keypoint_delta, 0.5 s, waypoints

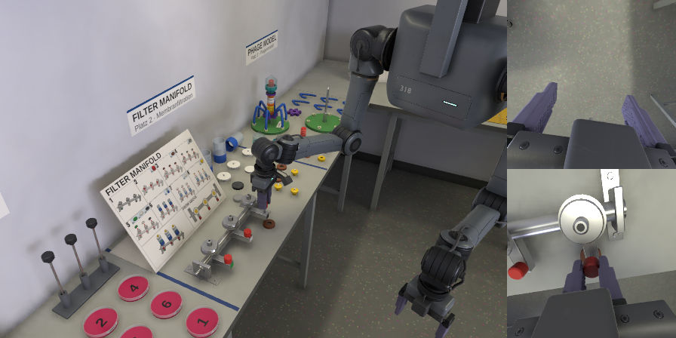R 36 814 1004, 0 100 0, 46 0 89, 22. L 411 842 564, 0 100 0, -65 0 76, 94. Base. Camera 904, 0 56 83, 100 0 0

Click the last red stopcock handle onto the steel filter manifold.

R501514500505499510495500492 L500500500 B500500500
